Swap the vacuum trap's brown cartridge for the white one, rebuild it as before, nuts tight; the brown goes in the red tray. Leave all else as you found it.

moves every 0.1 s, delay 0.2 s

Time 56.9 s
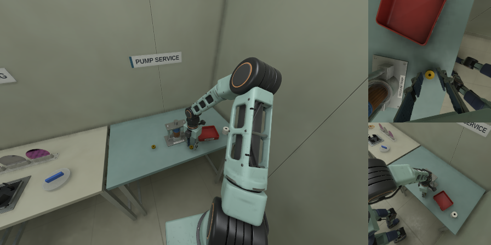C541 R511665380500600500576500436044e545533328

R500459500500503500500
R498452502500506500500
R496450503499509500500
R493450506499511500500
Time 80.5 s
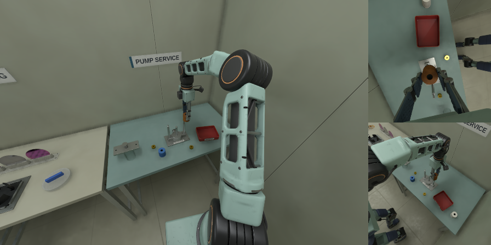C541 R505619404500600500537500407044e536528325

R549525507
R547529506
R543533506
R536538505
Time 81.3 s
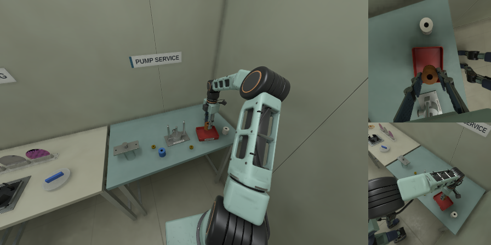C541 R541645410500600499537500407044e555539330

hold
hold
hold
hold
R500508500
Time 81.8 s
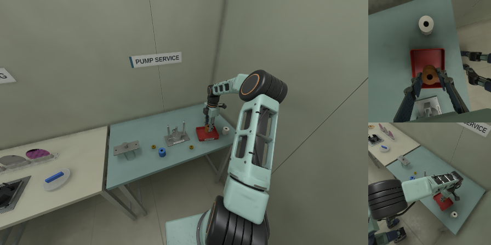C541 R542650410500600500537500407044e556541332

R500518500
R500523500
R500521500
R500516500
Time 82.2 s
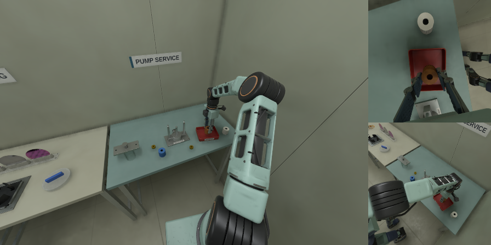C541 R542655410500600500537500407044e556543333

R500510500
R500505500
hold
hold
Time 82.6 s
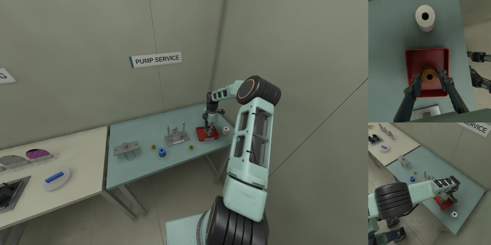C541 R542661410500600500537500407044e556547335

R500501500500500500514
hold
R500499500
R500496500
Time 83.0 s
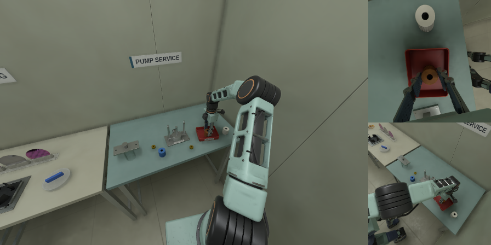C541 R542661410500600500537500407051e556547335

R500488500
R500481500500500500504
R502477500
R507477501
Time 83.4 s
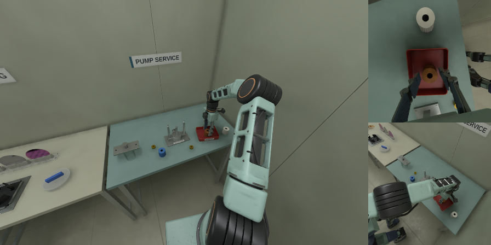C541 R542658410500600500537500407060e556546335

R519479504
R531481507
R541486508
R548491509
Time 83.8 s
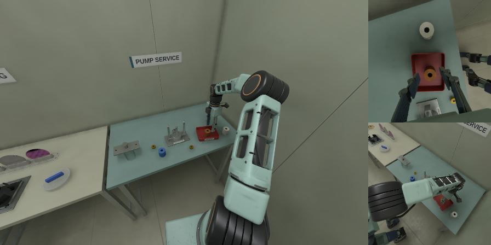C541 R548648411500600500537500407062e557542332

R550496509
R548501509
R538506508500500500500
R526509506
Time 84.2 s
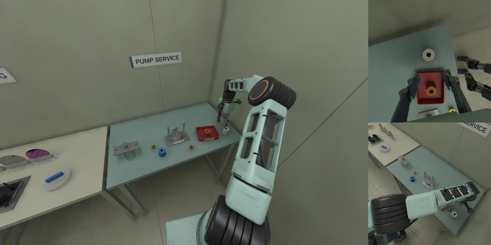C541 R568645415500600500537500407062e564546331

R514512503
R505513501
R500509500
hold
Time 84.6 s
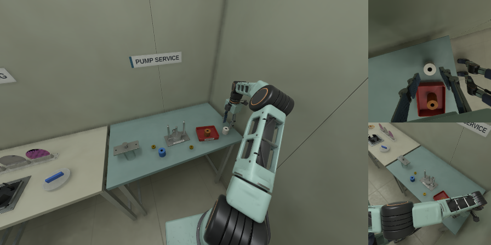C541 R578649417499600500537500407062e568553334

hold
hold
hold
R501507500
R501514499
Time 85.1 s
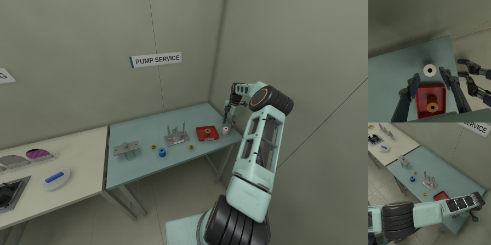C541 R578651417500600500537500407062e568554334

R501520499
R500521500
R500519500
R500514500
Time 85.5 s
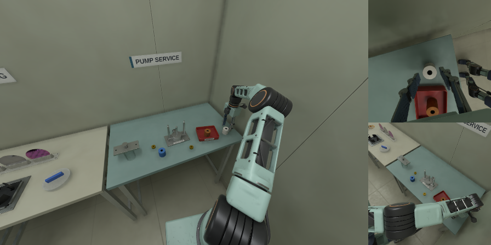C541 R578656417500600500537500407062e569556335

R500507500
hold
hold
R500500500500500500477
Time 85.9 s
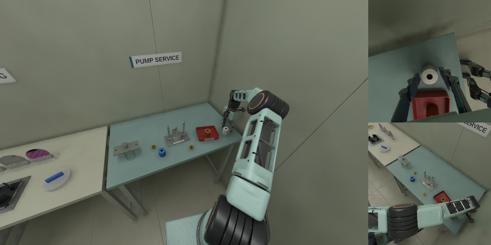C541 R578662417500600500537500407062e569559336

hold
hold
hold
hold
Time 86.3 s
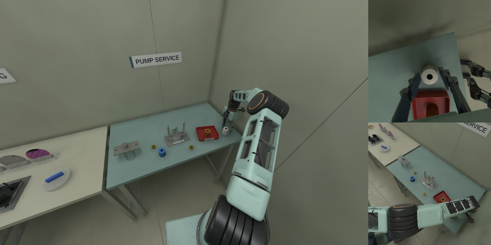C541 R578662417500600500537500407053e569559336

hold
R500500500500500500494
hold
hold
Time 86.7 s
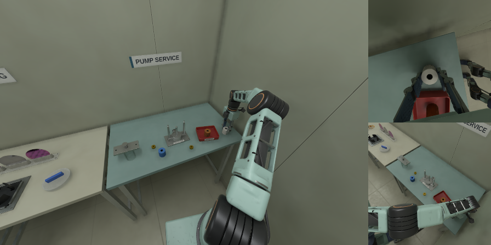C541 R578662417500600500537500407044e569559336

hold
hold
R500490500
R498478499
R489467498e498482492
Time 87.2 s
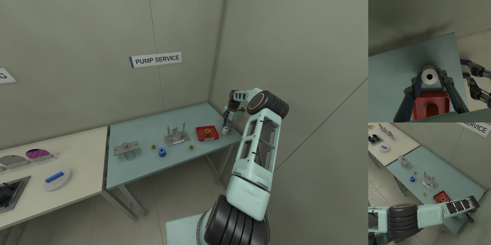C541 R578662417500600500537500407044e569559336

R479462497
R470462495
R463465494
R458468494
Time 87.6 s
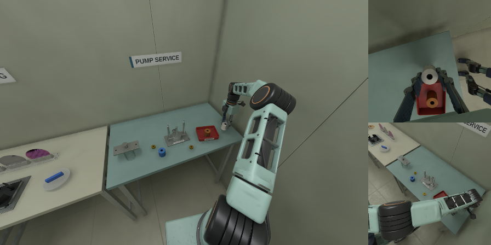C541 R572648416500600500537500407044e568552333

R456471493
R454474492
R454476492
R452478492
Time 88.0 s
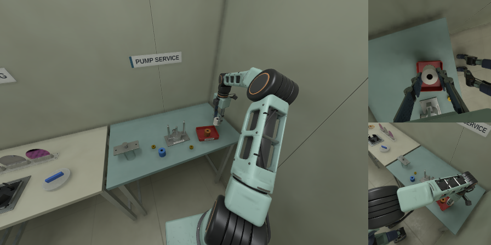C541 R554634413500600500537500407044e560540329

R452480493
R451482493
R450484492
R450486492
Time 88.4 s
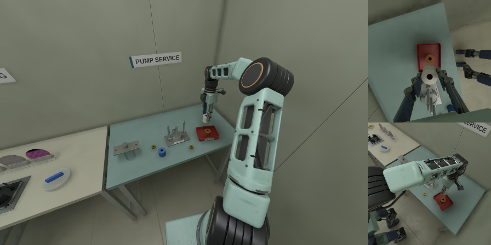C541 R533625409500600500537500407044e551532326

R450488492
R449490492
R448494492
R450500492
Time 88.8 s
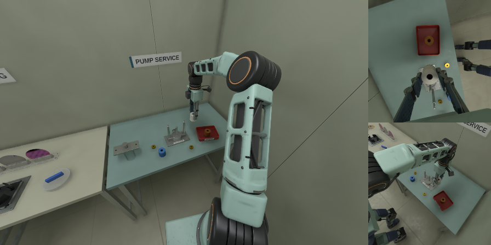C541 R511619406500600500537500407044e541529325

R454506493
R465513494
R477519496e493507507
R489521499e499507507
